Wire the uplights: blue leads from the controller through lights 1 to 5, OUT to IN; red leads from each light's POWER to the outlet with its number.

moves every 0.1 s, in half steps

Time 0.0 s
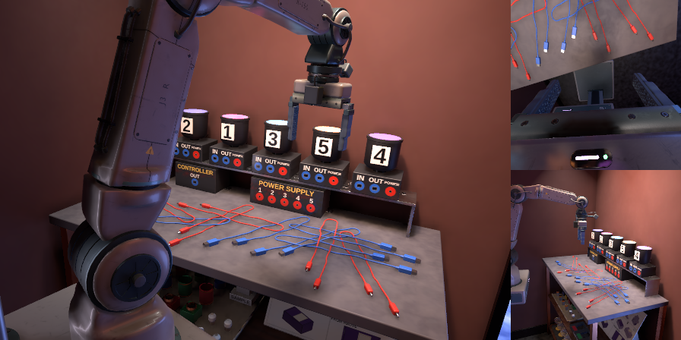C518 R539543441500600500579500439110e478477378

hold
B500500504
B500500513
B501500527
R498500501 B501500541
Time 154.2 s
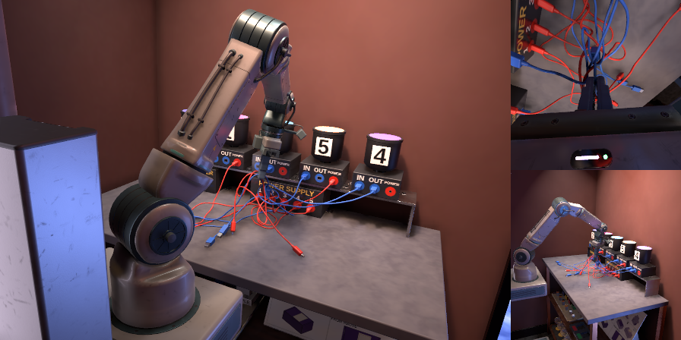C518 R514587509487599498513500401003e505494432

R504490501506500457500
R508490499506500451500
R511490500508500450500
R509488501508500450500
R506488500507500449500
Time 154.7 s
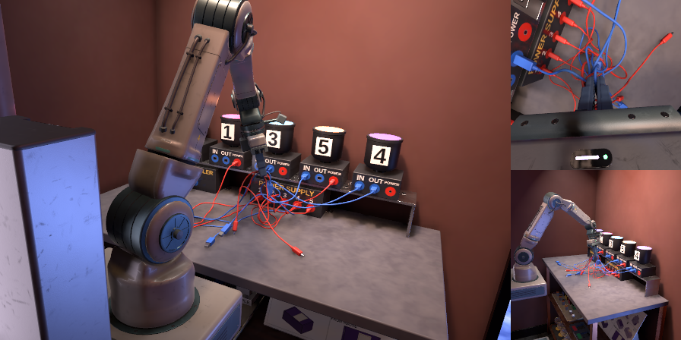C518 R516584509532595504513500401003e488486431

R504488501507500449500
R503490501508500450500
R504490499508500450500e466502517
R502492499506498457500
R503492501505498466500
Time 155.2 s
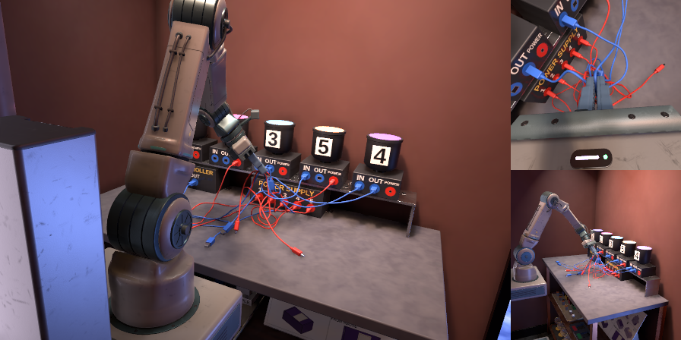C518 R517581509568572509513500401003e477485434

R503494501503500480500
hold
hold
hold
hold
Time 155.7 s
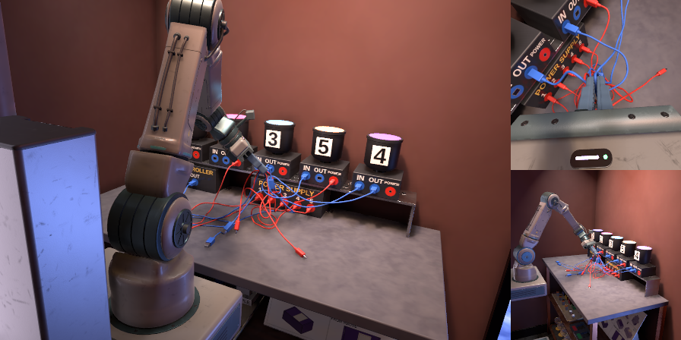C518 R517581509573568510513500401003e475486436

hold
hold
hold
hold
hold
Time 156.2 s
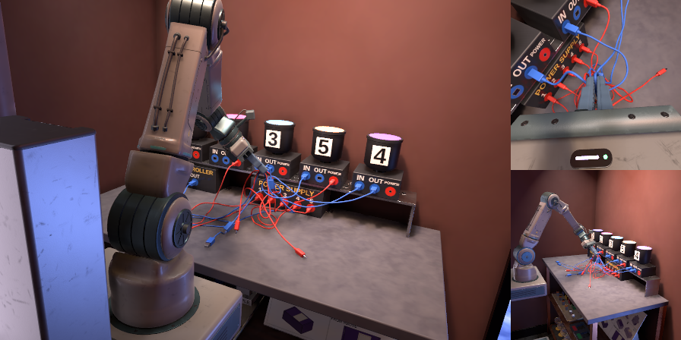C518 R517581509573568510513500401003e475486436

R499500498
R496498489
R493496475
R491492458
R490490448
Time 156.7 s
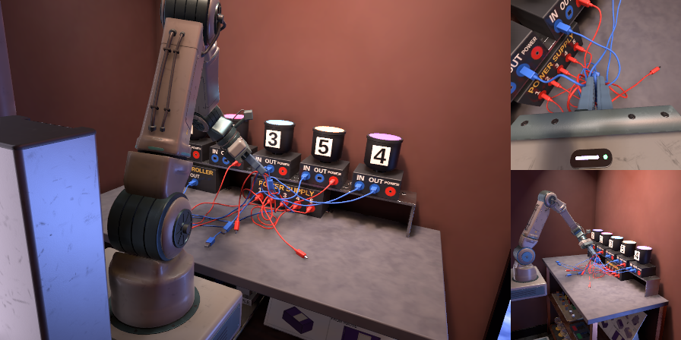C518 R516580503573568510513500401003e474483432

R488490445
R489490447
R493492456
R495494468
R496496484
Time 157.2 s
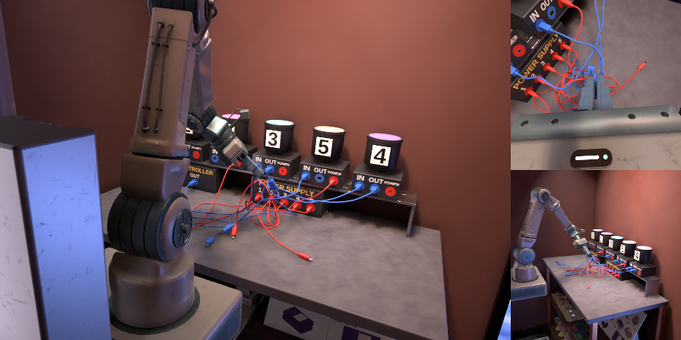C518 R513578491573568510513500401003e471479421

hold
hold
hold
hold
hold
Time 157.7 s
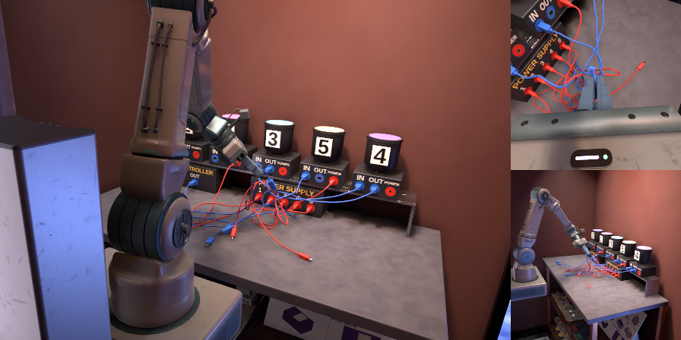C518 R513578491573568510513500401003e471479421

R503488497
R504474494
R507460491
R510454488
R510458488
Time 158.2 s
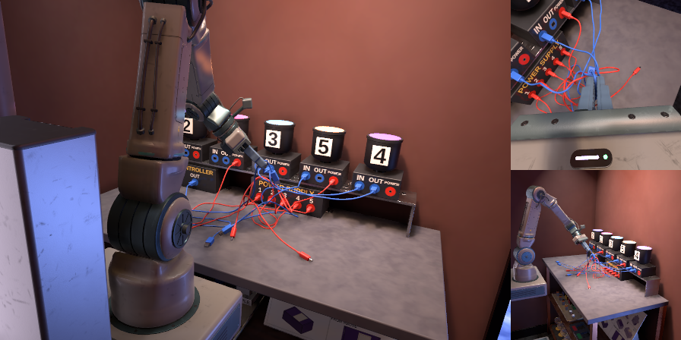C518 R515570489572568510513500401003e469477415

R507466491
R503480497
hold
R500498500
hold
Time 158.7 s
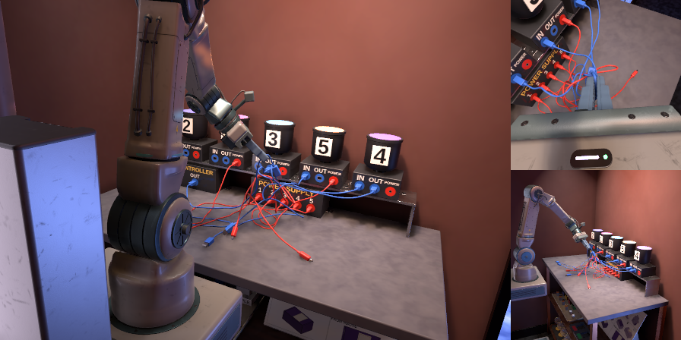C518 R516566488572568510513500401003e468476411

hold
hold
hold
hold
hold
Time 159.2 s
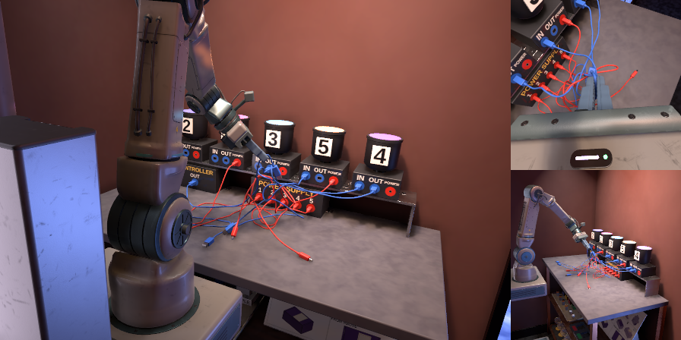C518 R516566488572568510513500401003e469476411

R510498498500500489500
R525498497503500480500
R539500496504500471500
R551500494505500466500
R556502495504500464500
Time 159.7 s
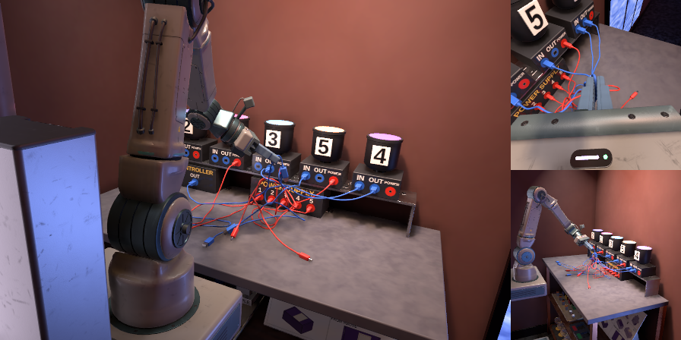C518 R526566487586549511513500401003e470477416

R557502492504500464500
R549500493504498471500
R536500493503498480500
R519500495502500489500
hold
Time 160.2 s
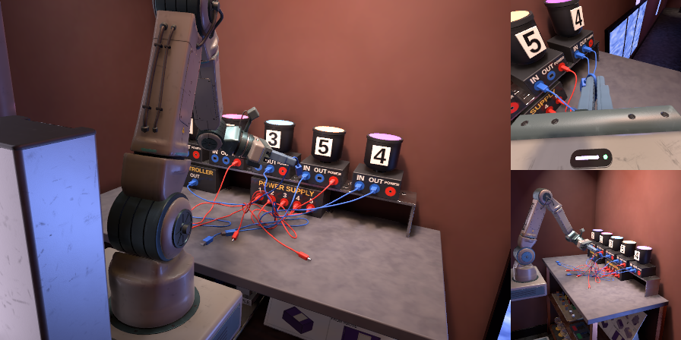C518 R535566486594531513513500401003e473480424

hold
hold
hold
hold
hold
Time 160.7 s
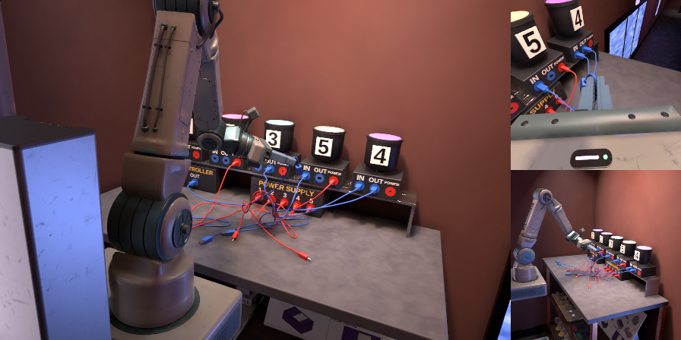C518 R535566486594531513513500401003e473480424

hold
hold
hold
hold
hold
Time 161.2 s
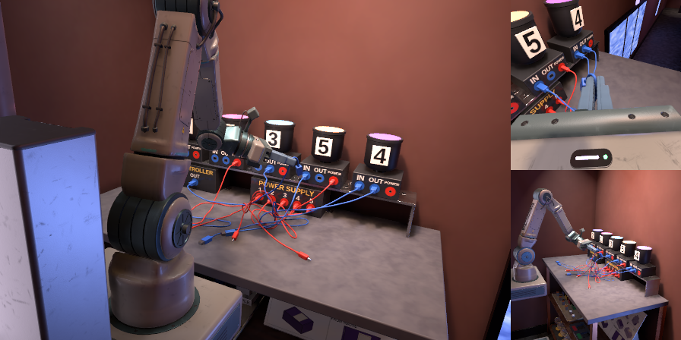C518 R535566486594531512513500401003e473480424

hold
hold
hold
hold
hold
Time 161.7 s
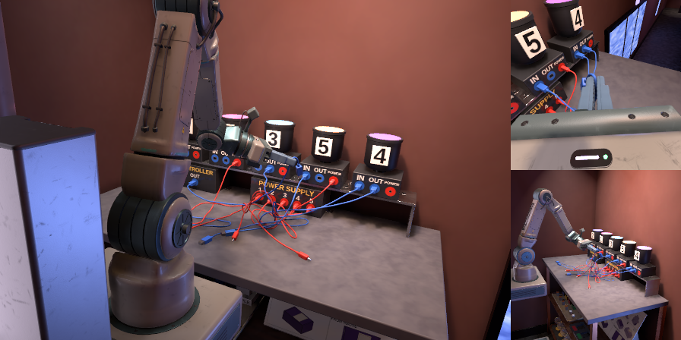C518 R535566486594531512513500401003e473480424

R495504491505516515500
R489508483512532532500
R485510476514538538500
R482512473514538539500
R479512471512538540500
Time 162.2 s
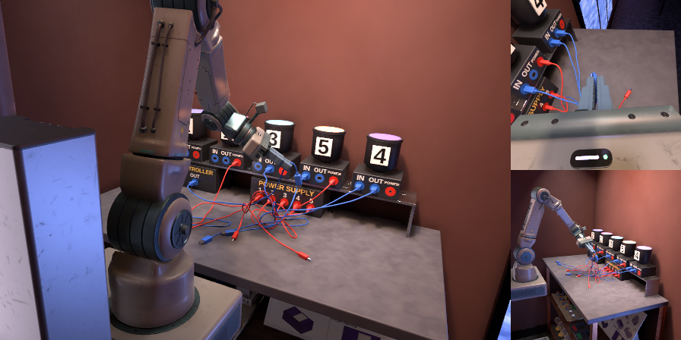C518 R531569480581557491482510402003e473479420

R476514470512536538500
R476516468514536538500
R473516467514538538500
R473518465514538539500
R472520463514538539500
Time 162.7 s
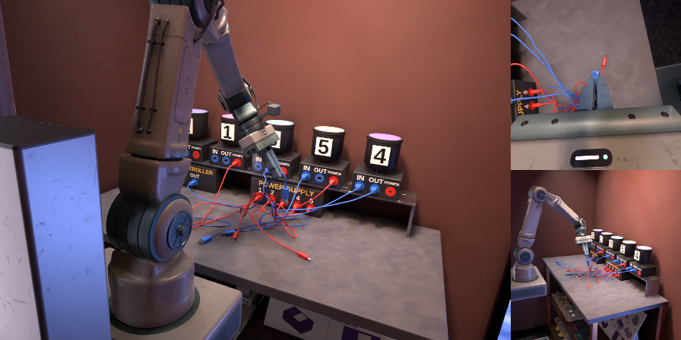C518 R524574472549584478446509416003e474477415

R473524465512538538500
R473528467512538538500
R475532471510538539500
R477534472505538538500
R478538476500538540500
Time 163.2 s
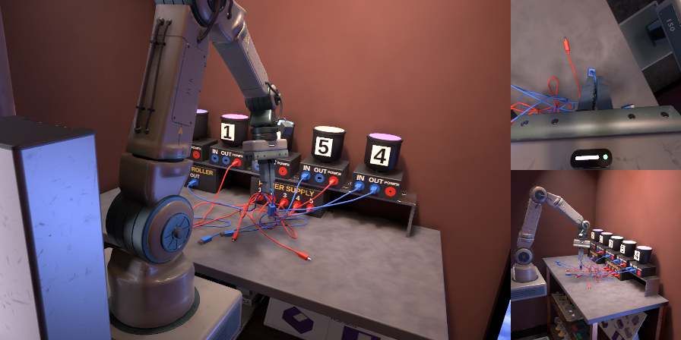C518 R517582464507597475420491441003e477477413

R482542479498538541500
R486544484498538541500
R488544490497538539500
R492544495497538539500
R492542496497538539500e573532525
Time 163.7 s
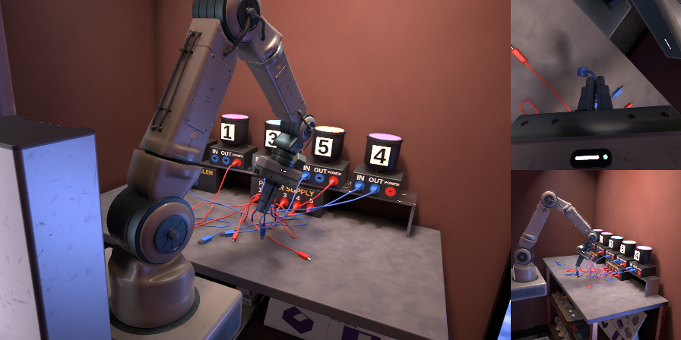C518 R513594461462590479414457473003e491483421

R495540498498538541500e576536521
R498536501500538540500e573540520
R496534501499538539500e571542515
R496530501497538539500
R496526501497538539500
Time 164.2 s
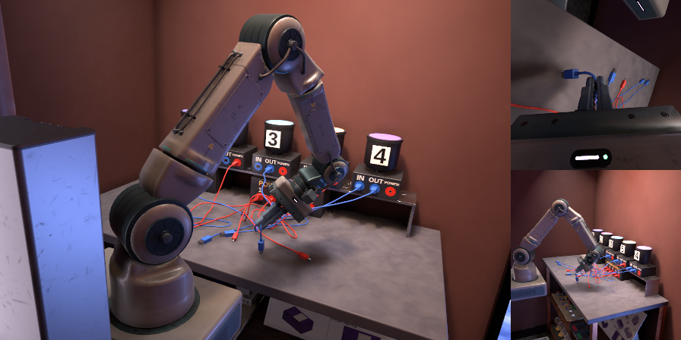C518 R513603461427568498432427502003e512494426

R497524503498534537500
R499534509500522523500
R504546516
R503550520
R502546518
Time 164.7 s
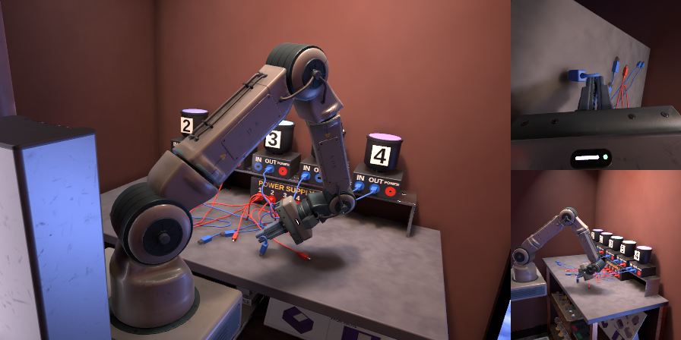C518 R513614465418557508444418511003e524506429

R501538515
R502532512
R500518506
R501504502
hold
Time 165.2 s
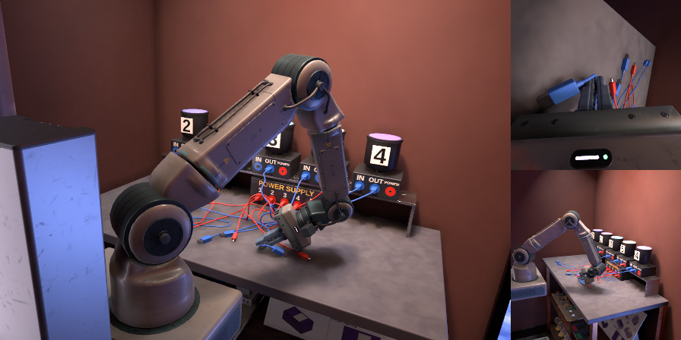C518 R513619467418557508444418510003e527511433

hold
R500500500500500500511
hold
hold
hold
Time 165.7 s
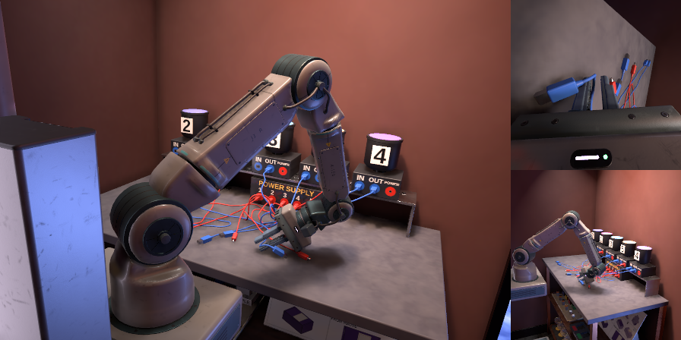C518 R513619467418557508444418510014e527511433

R502498499
R513490500
R527480499500500500510
R539464496
R547452496500500500510
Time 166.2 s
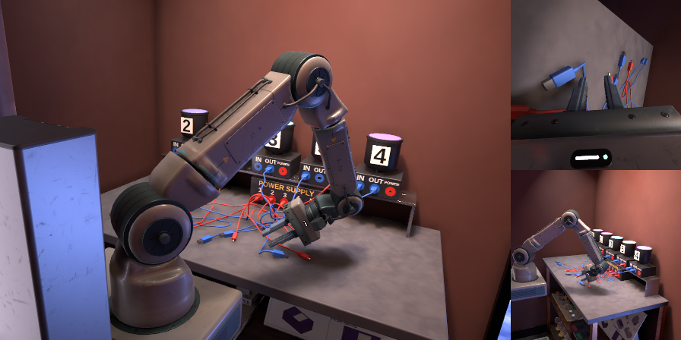C518 R520613466419557508443418510030e527509431

R543444495
R531446497
R515466499
hold
hold
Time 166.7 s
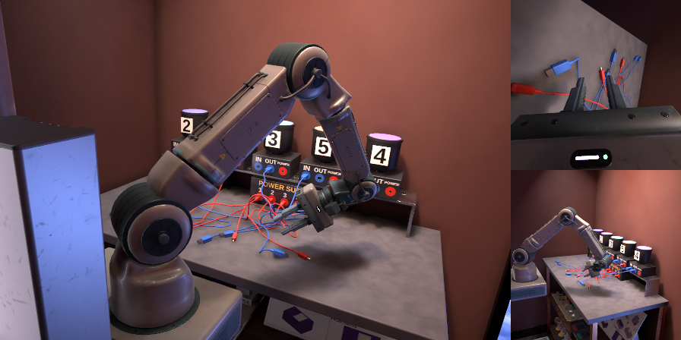C518 R526604466419557508443418510030e525505428

hold
R500500500
hold
R493500505498496494513e493494498
R477498513495490485500
R466496517493482475500
